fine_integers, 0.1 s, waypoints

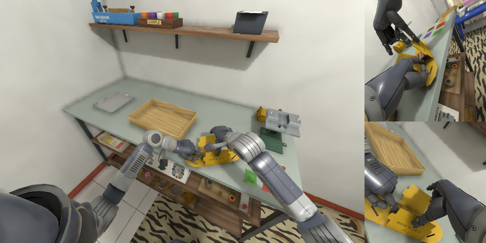R 538 -21 890, 23 10 -97, 89 38 25, 67, tips 16 -9 124, 15 104 124, 6 43 74, -10 40 67, -21 39 60. L 485 75 792, 10 -24 -97, -39 88 -26, 0, tips 32 -78 94, 29 -110 121, 5 -40 64, -10 -38 59, -22 -37 55. Base. Camera 114 22 1371, 73 19 -66, 25 -97 0
53808,-2146,89009,16417,24928,3177,6739,1559,-854,12419,1495,10430,12416,636,4341,7432,-1002,4013,6651,-2128,3914,6007,48509,7475,79217,-6356,29962,-3941,0,3248,-7821,9422,2899,-11009,12124,526,-4040,6413,-965,-3764,5897,-2187,-3748,5485,0,0,0

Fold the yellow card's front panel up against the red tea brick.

54780,-1753,88805,16293,24920,3319,6673,1553,-933,12423,1499,10453,12422,638,4338,7441,-990,4021,6593,-2095,3914,6040,48375,7526,78954,-6328,30037,-3688,0,3319,-7834,9508,2795,-10352,12368,525,-3999,6463,-973,-3734,5846,-2170,-3749,5480,26,42,2
